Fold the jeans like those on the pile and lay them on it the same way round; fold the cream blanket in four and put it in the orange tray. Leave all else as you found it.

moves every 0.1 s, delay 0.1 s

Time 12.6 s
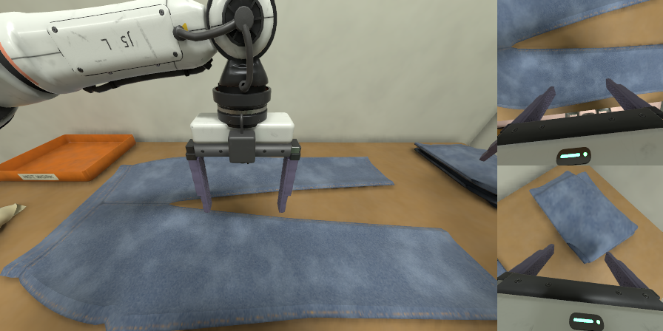C535 R693568340537587533564502423128e631513252 L503564302500600500600500500128e430509290 E500535

R497494505509503506500
R496493507511504508500e503499490
R495491509514505509500e504497488
R494488510516505511500e506500485
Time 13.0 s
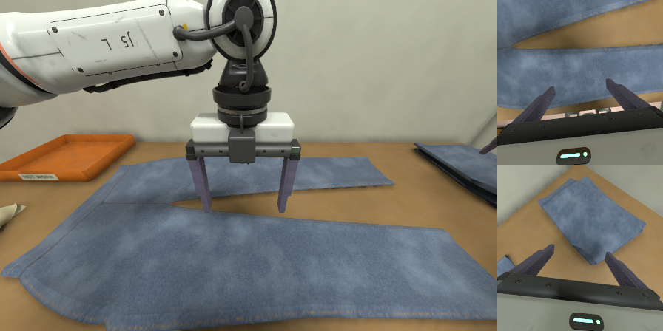C535 R691565343531584545559521422128e633513247 L503564302500600500600500500128e430509290 E500535

R494486510518506513500e507502483
R493483511519507515500e507504483
R493480512521508517500e507506482
R493477513523509520500e507507481
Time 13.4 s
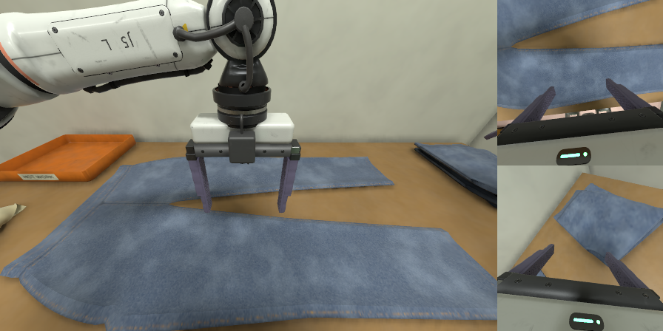C535 R688558348520574565543553427128e636514239 L503564302500600500600500500128e430509290 E500535

R493473512524509522500e507508480
R494470511525510524500e508512480
R495469511526510527500e507514481
R497468510526510529500e507517483
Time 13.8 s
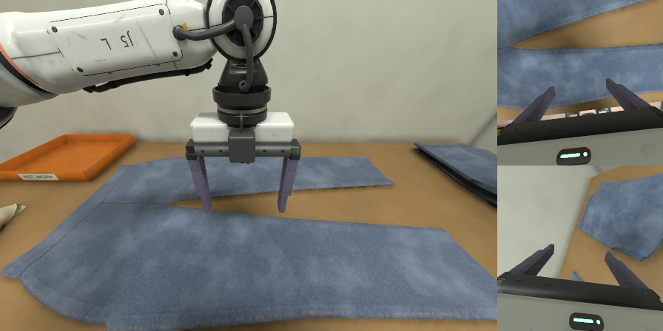C535 R685546353510550586509586449128e639519231 L503564302500600500600500500128e430508290 E500535

R499466508526511532500e507519485
R500466506526510535500e506521487
R502469505526510537500e505524488
R503472505525509539500e505526493
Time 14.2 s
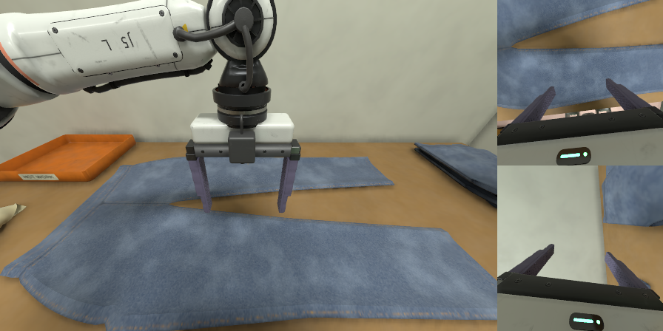C535 R685532356508517598457590488128e642528225 L503564302500600500600500500128e430509290 E500535

R503477505524508541500e504525497
R505485506522507545500e503526501
R511499507520507554500e503527506
R517514510518507560500e500529511
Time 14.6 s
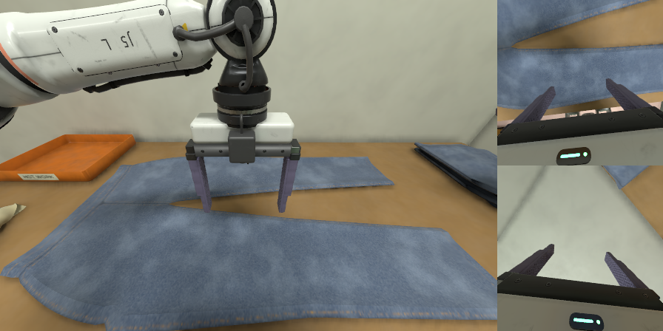C535 R687524358518491598411541520128e643538225 L503564302500600500600500500128e430509290 E500535

R516526513517507562500
R509531516516506562500
R499534521515504561500
R489535524514504559500
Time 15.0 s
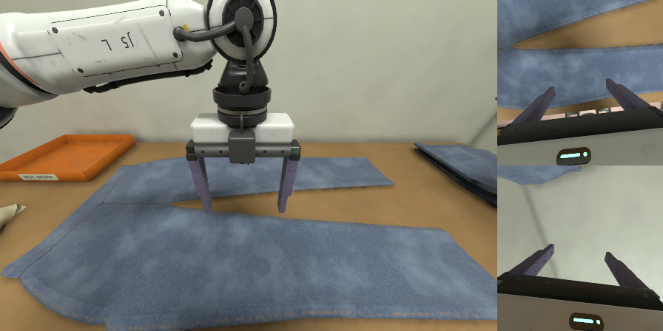C535 R692534363535492593414458528128e643546230 L503564302500600500600500500128e430509290 E500535

R480537527512504557500e494515525
R473535528510504555500e493509525
R470533526508506553500e492507526
R469535523505508551500e491505526
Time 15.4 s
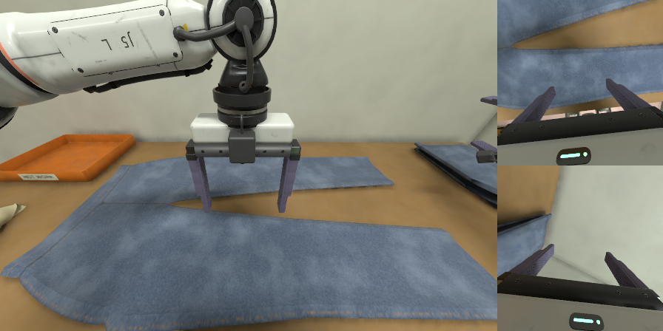C535 R683551376541511591490402516128e639554244 L503564302500600500600500500128e430509290 E500535

R468534520503509548500e491502526
R466531518501510545500e490499525
R462527515499511541500e489498525
R460522512498511537500e490494523
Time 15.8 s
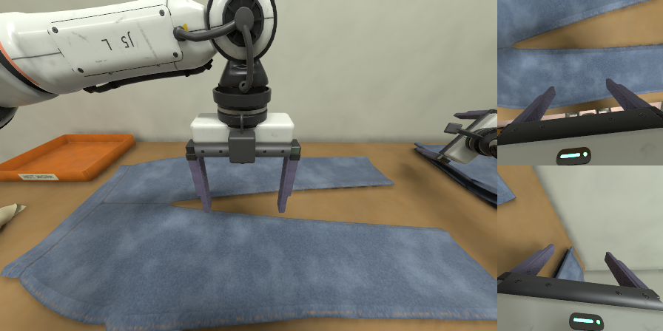C535 R668565385537536586559420508128e635554255 L503564302500600500600500500128e430508290 E500535

R459518510497511534500e490491521
R459513508497510531500e490492520
R460510505496510527500e490492518
R463508502495510523500e490492517
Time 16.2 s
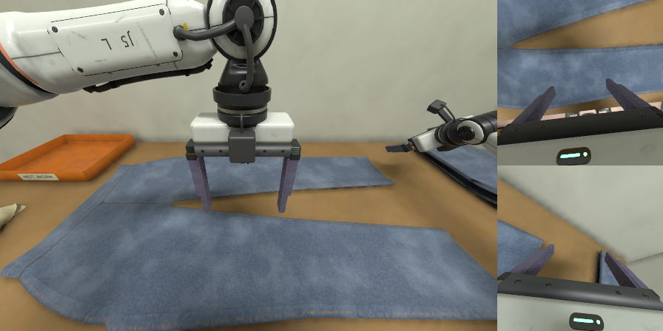C535 R650572389527555579591458498128e630550263 L503564302500600500600500500128e430509290 E500535

R466505501495509520500e491490515
R469503499495508518500e492490513
R473501498495507515500e492493512
R477501498496506512500e494492509
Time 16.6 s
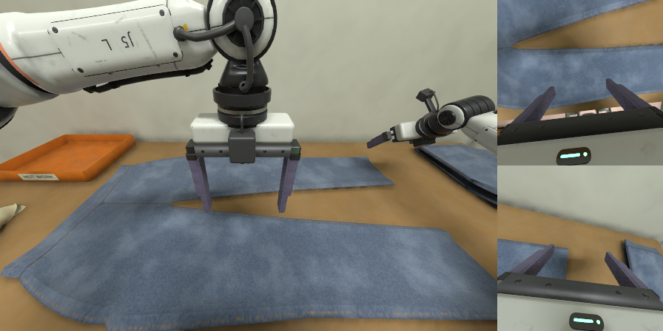C535 R636574389519568571598486487128e627547269 L503564302500600500600500500128e430509290 E500535

R481501498496505510500
R486499498497504507500
R489500498498503505500
R494499499499501503500
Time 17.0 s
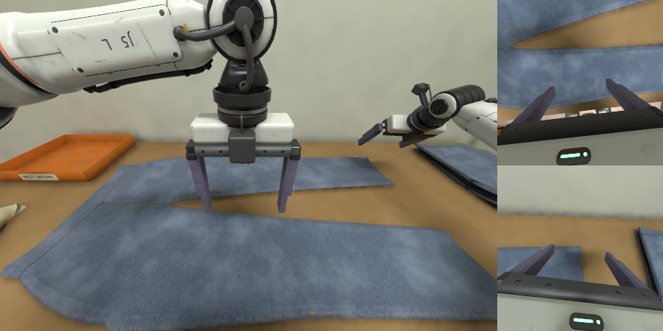C535 R628574388515573566598498480128e625545272 L503564302500600500600500500128e430509290 E500535

R498499500499500501500
hold
hold
hold
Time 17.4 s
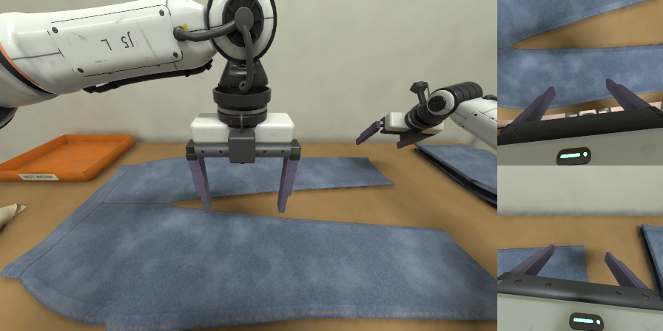C535 R627574388514574565598500479128e624545272 L503564302500600500600500500128e430509290 E500535

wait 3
L501501499498497499500
L503503498496494497500
L504504497494490495500e494503500
L506505496491486494500e492503499
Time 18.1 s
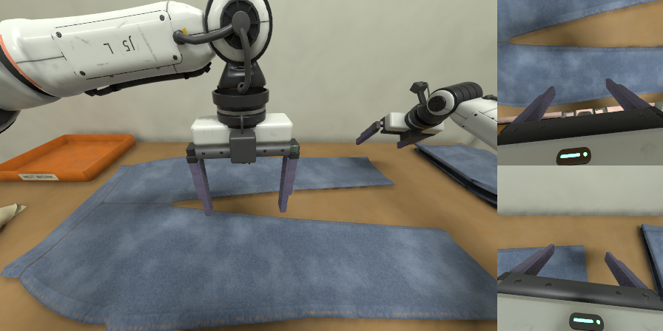C535 R627574388514574565598500479128e624545272 L505565301504600495600496509128e429510291 E500535

L508505495488482493500e491505500
L511504496486478491500e489508501
L513502497483474490500e487510501
L515501499480471490500e486511500
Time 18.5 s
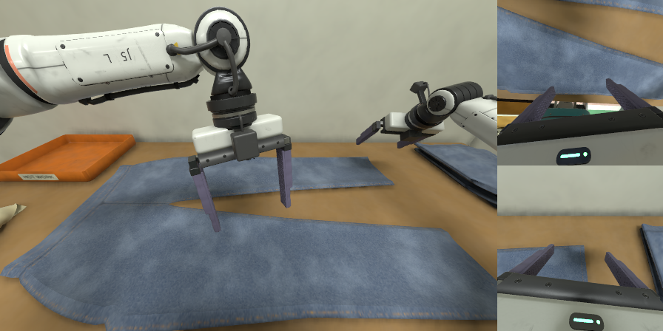C535 R627574388514574565598500479128e624545272 L509567300521595478590490542128e424513291 E500535

L516498504477467490500e484512499
L517495510474463490500e483513499
L517491518470459489500e480515498
L516489528467456489500e479516497
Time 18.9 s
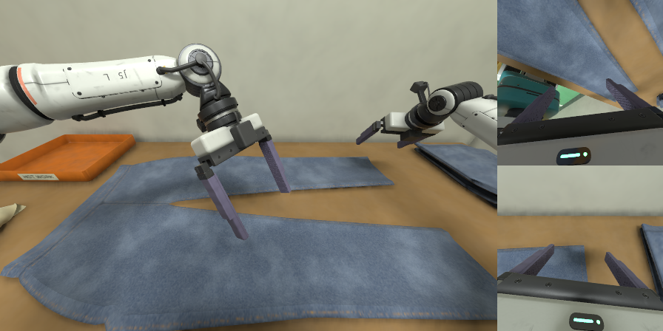C535 R627574388514574565598500479128e624545272 L516565304552578464553505585128e417518290 E500535

L511487540463453489500e478516495
L504487553459451489500e478516494
L494489566456449488500e476518492
L481494578453448487500e476519491
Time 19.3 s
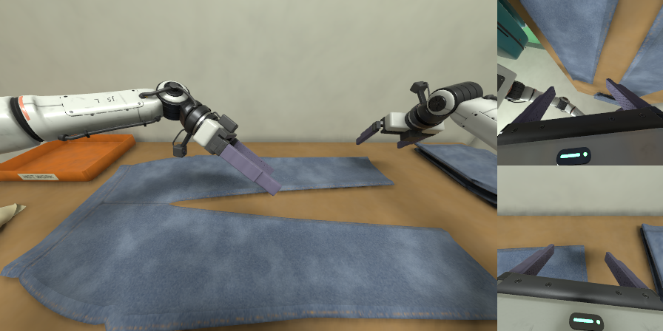C535 R627574388514574565598500479128e624545272 L518559326586546478491557582128e408525288 E500535

L464502589450447485500e475519488
L444512595448446482500e475519487
L422524598447444479500e474519484
L401530598451442475500e475518483
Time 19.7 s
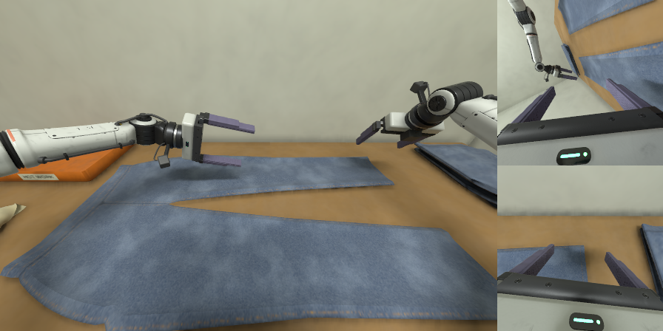C535 R627574388514574565598500479128e624545272 L495564367593523528477597498128e398533283 E500535

L397519589468446478500e479512483
L411497571489455488500e485505487
L426481555501462498500e490499491
L431479542502466503500e492497492
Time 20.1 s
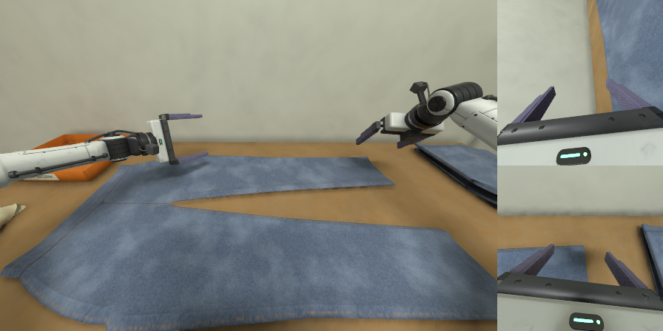C535 R627574388514574565598500479128e624545272 L455566399559518578514594468128e391536277 E500535

L430486530499469505500e493498493
L429493519496470505500e493498493
L430501509492472506500e493498492
L434506499489475506500e494499494
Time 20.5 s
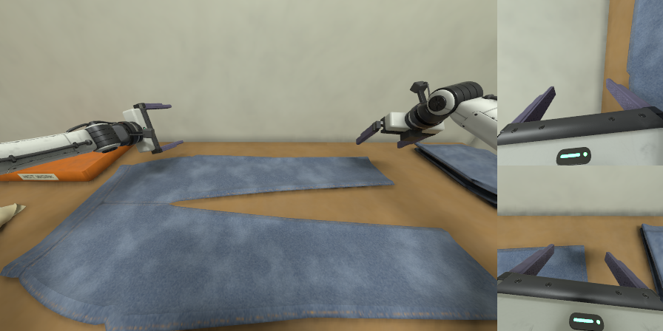C535 R627574388514574565598500479128e624545272 L424563408519527595522593470128e388534274 E500535

L442512490486478504500e494499493
L447513483485479500500e495499495
L451513481484476490500e498498497
L456509480486471478500
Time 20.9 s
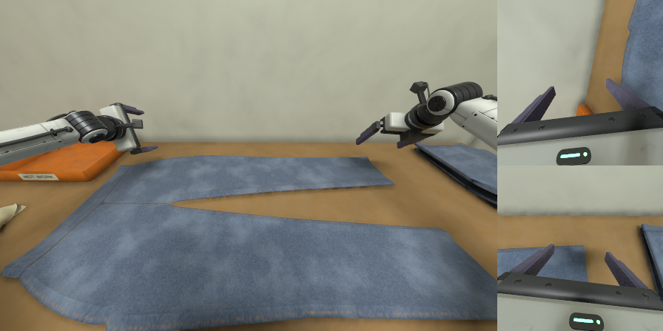C535 R627574388514574565598500479128e624545272 L400569402489548587537583459128e386534271 E500535

L462506478488468470500
L470506476490467468500
L479507475490469470500
L488507475490472472500
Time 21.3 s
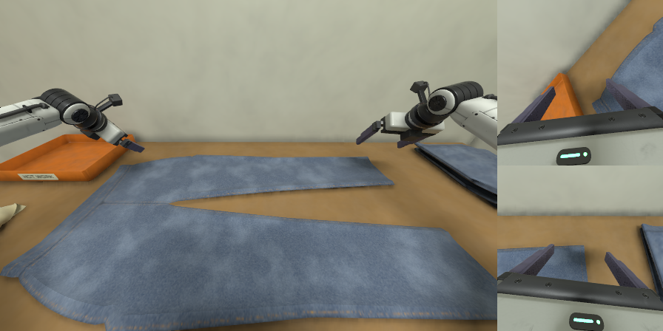C535 R627574388514574565598500479128e624545272 L387572393479567571581553475128e386533271 E500535

L494505476491475475500
L498504477492478478500
L501503479493482481500
L503502482493485485500
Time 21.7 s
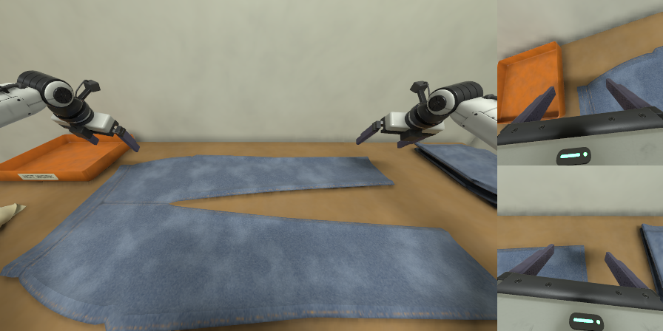C535 R627574388514574565598500479128e624545272 L385574381485583553599514506128e387531272 E500535

L504502486494488488500
L504501489495491491500
L502500492496494494500
L501500496498497497500
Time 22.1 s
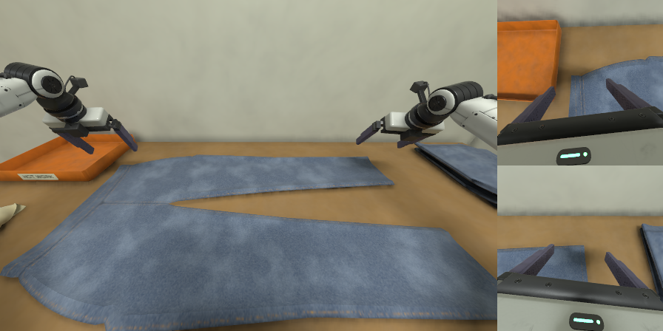C535 R627574388514574565598500479128e624545272 L387575376490589545598501520128e387531273 E500535

hold
L500500500500500500500
hold
L500500500
R500502501500500500488 L500502501500500500488
R499508507 L499508505
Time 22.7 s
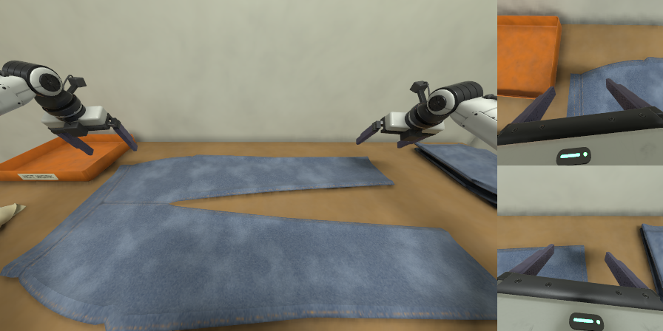C535 R627574388514574565598500479128e624545272 L387575376490589544598500521128e388531273 E500535

R498515515500500500466 L498515510500500500466
R497521522 L497522515
R497525524500500500466 L498525517500500500460
R497525521 L498524514500500500460
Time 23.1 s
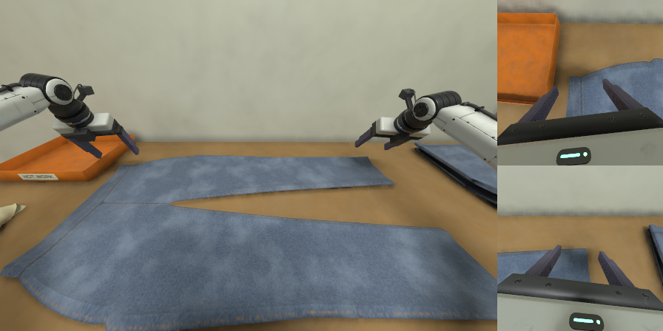C535 R626583397514575565598500480074e617547279 L386583382491589544598500521090e392534278 E500535

R498523516501500500489 L498522511501500500472
R499519509 L498520507
R500518504e497505503 L499518503
R500516502e499504500 L500516500
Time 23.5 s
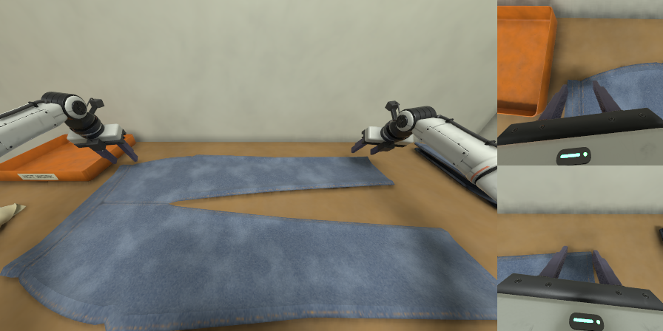C535 R626592401513574566598500480063e613550282 L385592385491589545598500521062e394538280 E500535

R500515500e501504499 L500515500
R500513499 L500513500
R501510500 L500510500
R500506500500500500497 L500506500
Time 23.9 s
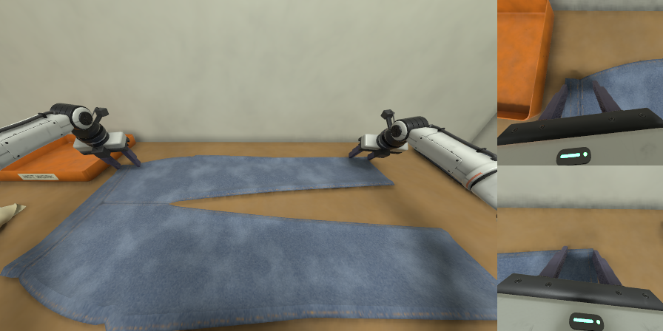C535 R626598401514574566598500480063e613552282 L385598385491589545598500521062e393541280 E500535

R499504500500500500490 L500504500
R500502500500500500497
hold
R500501500499500500509
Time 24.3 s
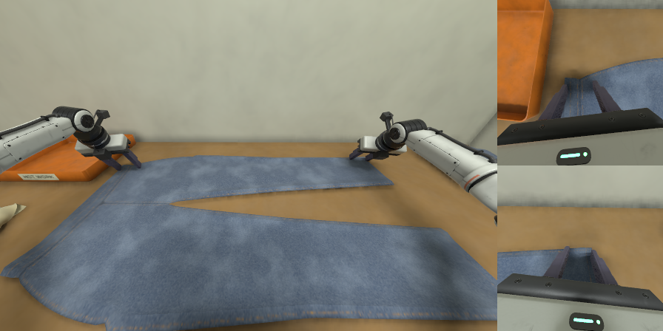C535 R626598402514574566598500480053e613552282 L385599385491589545598500521062e393541280 E500535

hold
hold
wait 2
R500502500500500500493 L500502500499500500492
R500503500500500500490 L500503500499500500490
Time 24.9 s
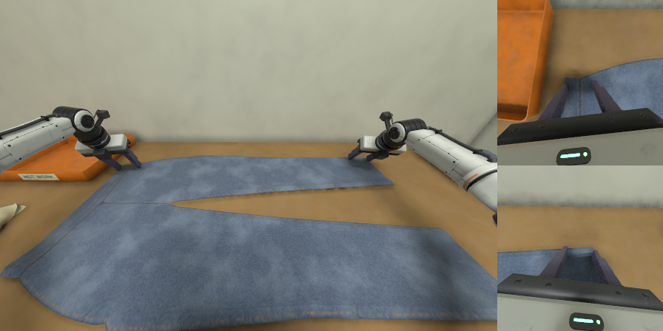C535 R626598402514574565598500480062e613552282 L385599385490589545598500521062e393541280 E500535

R501503500500500500490 L500503500500500500490
R500503500500500500496
R500503500 L500502500500500500496
hold
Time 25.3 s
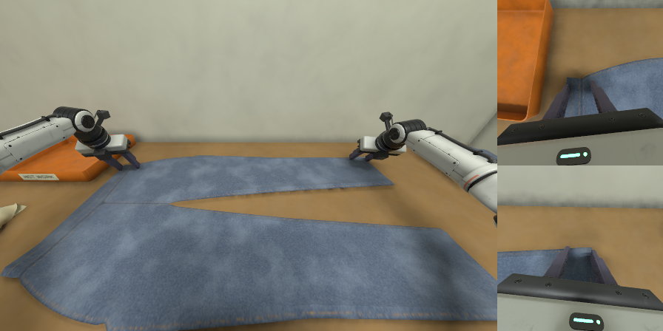C535 R626598402514574566598500480052e613552282 L385599385490589545598500521053e393541280 E500535

L500502500500500499497
hold
hold
R500503500499500500493 L501503500499500500495
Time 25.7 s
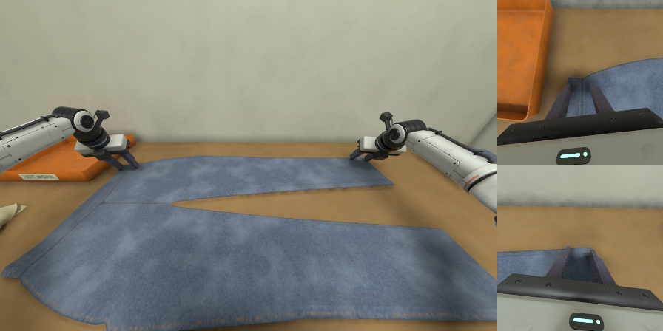C535 R626598402514574566598500480048e613552282 L385599385491589545598500521046e393541280 E500535

hold
hold
hold
R500503500500500501493 L501502501500500500493
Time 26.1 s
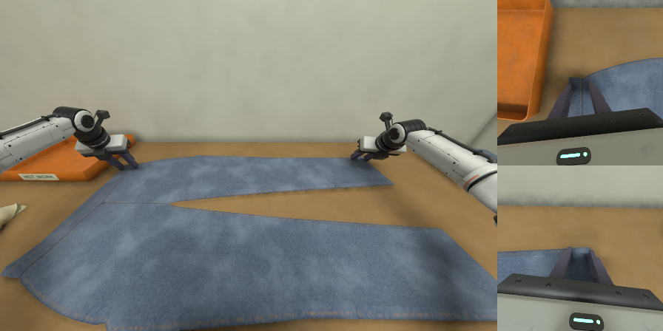C535 R626598402514574566598500480041e613552282 L385599385490589544598500521041e393541280 E500535

hold
hold
R500503501499500500493 L501502501500500499493
hold
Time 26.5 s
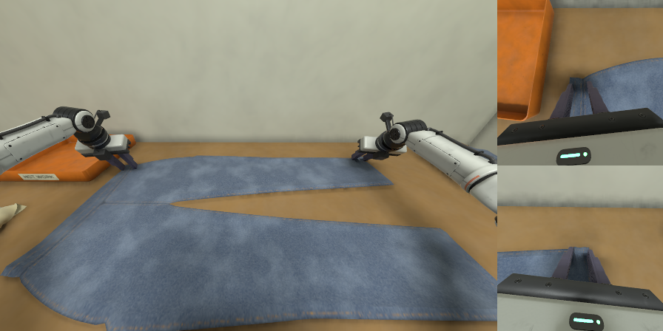C535 R626598402514574566598500480029e613552282 L385599385490589545598501521028e393541280 E500535

hold
hold
R500503500500500500492 L501503500500500500492
hold
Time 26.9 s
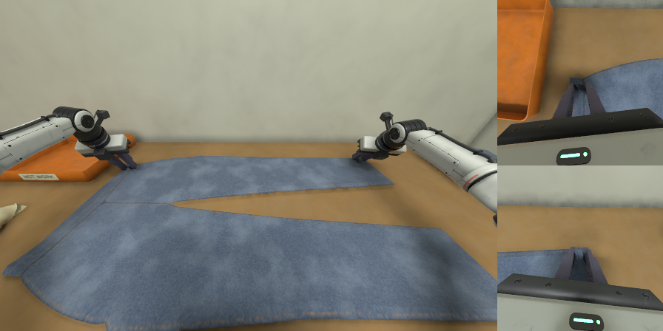C535 R625598402513574566598500480021e613552282 L385599385490589545598500521021e393541280 E500535

hold
hold
R501503500499500500492 L500503500499501500493
hold
hold
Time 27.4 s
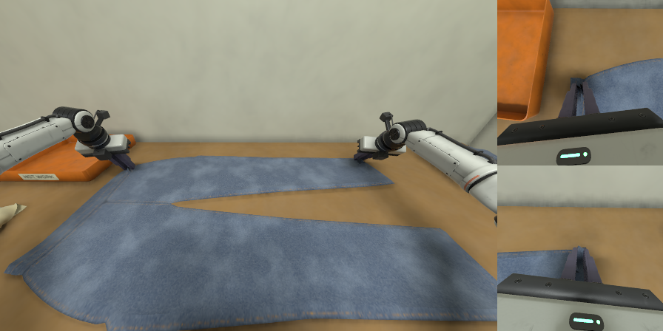C535 R625598402513574566598500480014e613552282 L385599385490589545598500520014e393541280 E500535

hold
R502503500500501500494 L500503501500499500494
hold
hold
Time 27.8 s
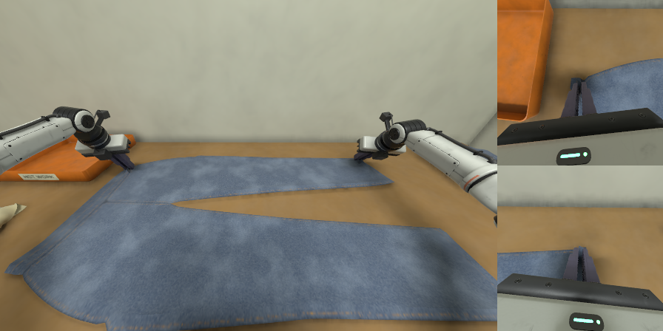C535 R625598402513574566598501479009e613552282 L385599385490589545598500521008e393541280 E500535

R503503500499500499500
R503503500499500499495
R503503500499501499495
R503503500
hold
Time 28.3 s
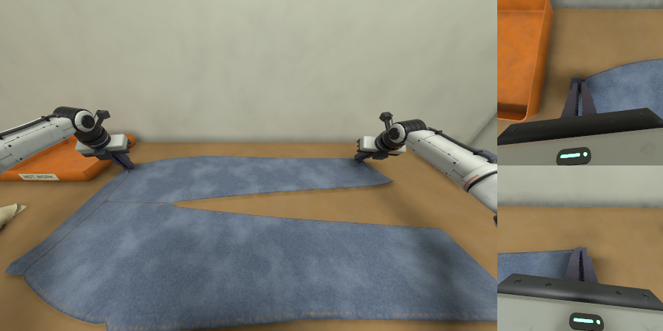C535 R625598402513574566598501480005e613552282 L385599385490589545598500521008e393541280 E500535

hold
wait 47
R502496499 L501497499
R500488498 L502490498
R498478497500500500490 L503482497500500500495
